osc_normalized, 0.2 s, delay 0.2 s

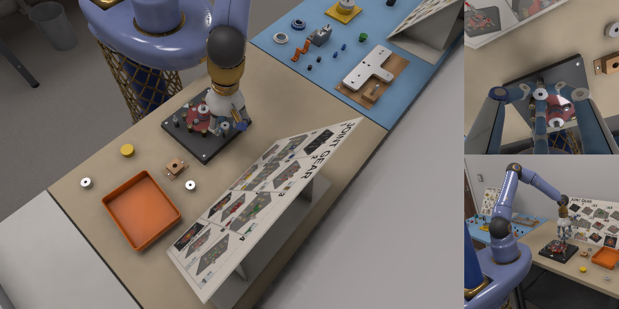R 458 -123 926, 0 -1 -100, -80 -60 1, 20, tips 0 -19 146, 13 9 145, -17 8 146. Base. Camera 736 -418 1517, -30 36 -88, 73 68 3

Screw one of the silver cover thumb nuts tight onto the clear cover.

[-0.002, 0.002, 0.002, -0.012, -0.011, -0.339, 0.92, 0.000, 0.000, 0.000, 0.010, -0.013, 0.001, 0.000, 0.000, 0.000, 0.000, 0.000, 0.000]
